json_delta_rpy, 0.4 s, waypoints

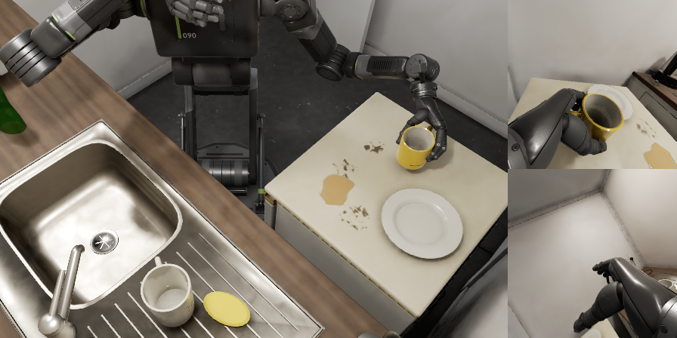R 311 76 1392, 20 97 -17, 92 -12 37, 96, tips 15 -12 123, 21 106 124, 4 106 125, -13 107 122, -28 104 102. L 329 558 953, 62 -53 -58, -67 -74 -4, 71, tips 14 -4 125, 21 -90 125, 4 -90 125, -13 -88 122, -28 -86 109. Camera 1062 135 1896, -58 0 -82, 0 100 0

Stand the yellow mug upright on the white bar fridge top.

{"right": {"position": {"x": 0.0, "y": -0.1, "z": 0.0}}, "left": {"position": {"x": -14.7, "y": 0.3, "z": -25.6}, "rotation": {"roll": -5.8, "pitch": -4.0, "yaw": 2.1}, "grip": 0.59, "thumb": {"thumb_x": 3.0, "thumb_y": -44.0, "thumb_z": -8.0}, "index": {"index_x": -0.8, "index_y": 25.9, "index_z": -2.0}, "middle": {"middle_x": 0.3, "middle_y": 13.0, "middle_z": -1.4}, "ring": {"ring_x": 0.5, "ring_y": 6.6, "ring_z": -0.3}}}
